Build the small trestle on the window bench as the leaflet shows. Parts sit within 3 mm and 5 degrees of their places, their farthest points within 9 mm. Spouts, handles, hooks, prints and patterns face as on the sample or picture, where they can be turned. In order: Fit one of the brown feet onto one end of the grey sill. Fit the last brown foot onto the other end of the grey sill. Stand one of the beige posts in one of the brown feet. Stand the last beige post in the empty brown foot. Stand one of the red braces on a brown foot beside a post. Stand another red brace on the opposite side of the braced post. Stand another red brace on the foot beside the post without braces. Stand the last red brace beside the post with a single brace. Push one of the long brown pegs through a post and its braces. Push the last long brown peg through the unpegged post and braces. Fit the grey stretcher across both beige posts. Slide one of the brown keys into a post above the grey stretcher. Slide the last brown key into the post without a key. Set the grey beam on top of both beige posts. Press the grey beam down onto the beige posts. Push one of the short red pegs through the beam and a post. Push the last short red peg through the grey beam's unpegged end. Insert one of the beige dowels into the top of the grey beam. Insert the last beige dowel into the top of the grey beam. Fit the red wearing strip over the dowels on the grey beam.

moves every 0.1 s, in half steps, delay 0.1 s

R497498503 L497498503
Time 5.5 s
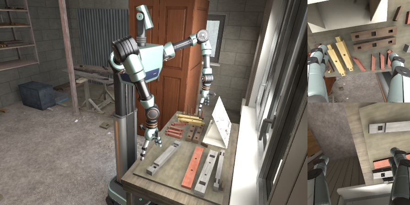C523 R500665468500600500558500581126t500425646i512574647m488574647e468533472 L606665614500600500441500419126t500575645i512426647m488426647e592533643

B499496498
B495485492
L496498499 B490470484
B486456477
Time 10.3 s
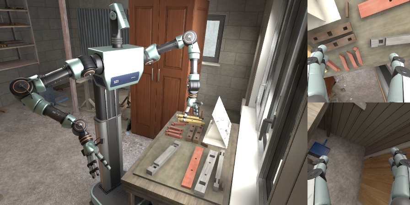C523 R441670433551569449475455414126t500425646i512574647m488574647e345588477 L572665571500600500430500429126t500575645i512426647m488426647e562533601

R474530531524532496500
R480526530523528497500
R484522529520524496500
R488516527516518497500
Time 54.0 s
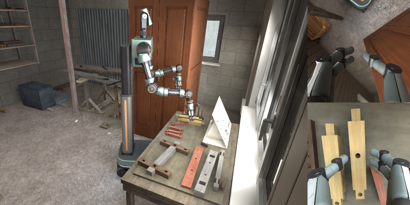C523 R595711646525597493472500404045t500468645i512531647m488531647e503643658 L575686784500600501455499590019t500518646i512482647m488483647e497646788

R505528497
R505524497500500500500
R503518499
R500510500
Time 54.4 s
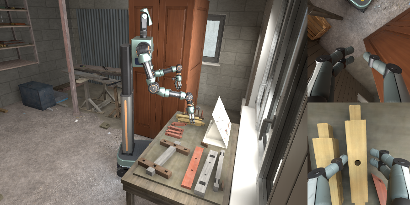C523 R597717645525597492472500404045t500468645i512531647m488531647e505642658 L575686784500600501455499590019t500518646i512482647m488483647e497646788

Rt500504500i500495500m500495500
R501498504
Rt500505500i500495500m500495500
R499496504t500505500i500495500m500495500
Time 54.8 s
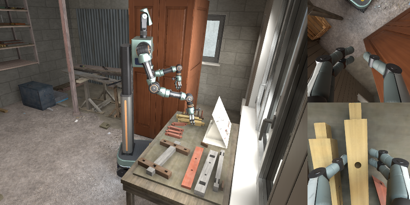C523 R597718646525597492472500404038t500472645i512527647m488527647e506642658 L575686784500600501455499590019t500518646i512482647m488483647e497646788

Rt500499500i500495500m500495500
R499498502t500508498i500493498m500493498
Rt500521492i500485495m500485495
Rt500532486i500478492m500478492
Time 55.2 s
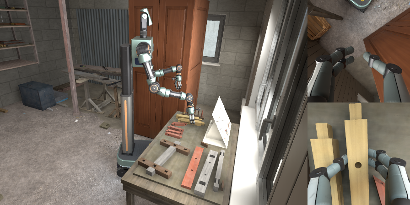C523 R597718646525597492472500404034t500473645i512524646m488524646e506642659 L575686784500600501455499590019t500518646i512482647m488483647e497646788

Rt500532486i500478492m500478492
Ri500476491m500476491
hold
R499496502
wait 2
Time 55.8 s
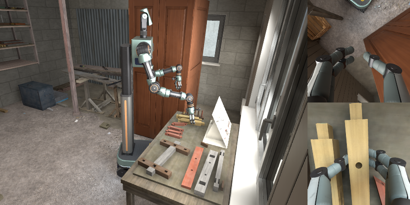C523 R598718646525597492472500404032t500475645i512524646m488524646e506642659 L575686784500600501455499590019t500518646i512482647m488483647e497646788

R497496501
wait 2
R497482501
R496464501
R496450499
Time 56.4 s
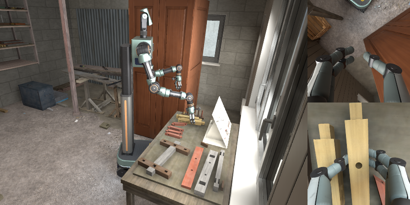C523 R597714646525597492472500404032t500475645i512524646m488524646e505642659 L575686784500600501455499590019t500518646i512482647m488483647e497646788

R496444499
R496446499
R496454499
R498470499
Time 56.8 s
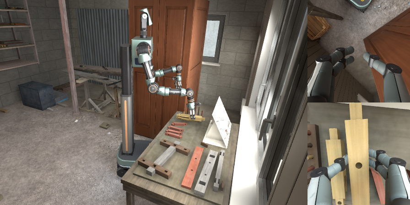C523 R597704646525597492472500404032t500475645i512524646m488524646e503643658 L575686784500600501455499590019t500518646i512482647m488483647e497646788

hold
R497496501
hold
R498496499
R496494494496496501500
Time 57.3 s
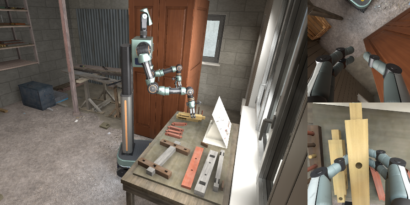C523 R597703646525597492472500404032t500475645i512524646m488524646e503643657 L575686784500600501455499590019t500518646i512482647m488483647e497646788

R490492486491490503500
R483492475485482508500
R478490465480478510500
R475490462477476511500
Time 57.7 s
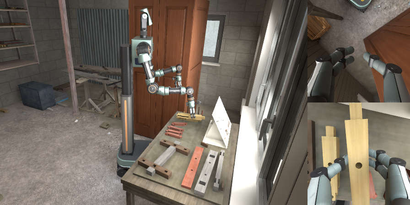C523 R594701641521596485483488402032t500475645i512524646m488524646e502643656 L575686784500600501455499590019t500518646i512482647m488483647e497646788

R473490462475474511500
R475490462475474511500
R475488462475474511500
R475488460475472511500
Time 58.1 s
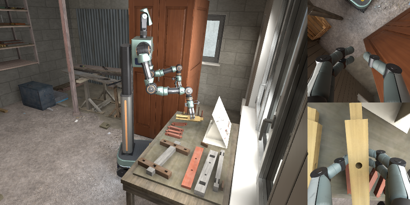C523 R589700632518594471504470405032t500475645i512524646m488524646e499644655 L575686784500600501455499590019t500518646i512482647m488483647e497646788

R473490460475472513500
R475490462475474511500
R475490462475474511500
R475488462473474510500
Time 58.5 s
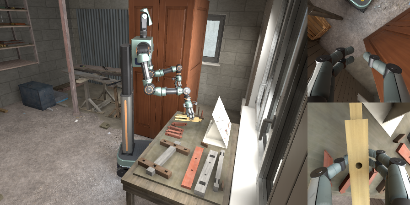C523 R584698623517589458526454415032t500475645i512524646m488524646e494644654 L575686784500600501455499590019t500518646i512482647m488483647e497646788

R471490459473474512500
R471490459475474513500
R475490462475474511500
R475490462475474511500
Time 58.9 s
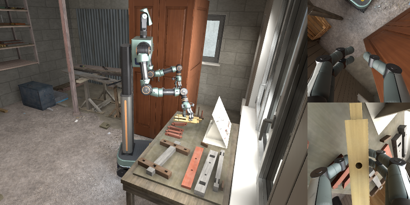C523 R578696614519581445546443432032t500475645i512524646m488524646e487645651 L575686784500600501455499590019t500518646i512482647m488483647e497646788

R475490460475474511500
R473490460475474511500
R471490461473474510500
R471490461473474510500
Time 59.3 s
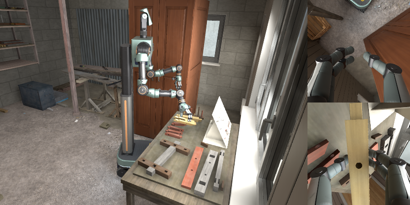C523 R573694604525571435563437455032t500475645i512524646m488524646e479644647 L575686784500600501455499590019t500518646i512482647m488483647e497646788

R471490461475474511500
R473490460475474511500
R473490460475474511500
R473490460475472513500
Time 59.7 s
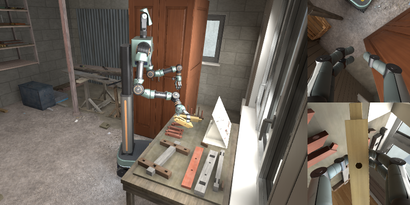C523 R567693595533561428574436480032t500475645i512524646m488524646e470641641 L575686784500600501455499590019t500518646i512482647m488483647e497646788

R473490460475472513500
R471490459473474510500
R471490459473474510500
R473490460475474511500
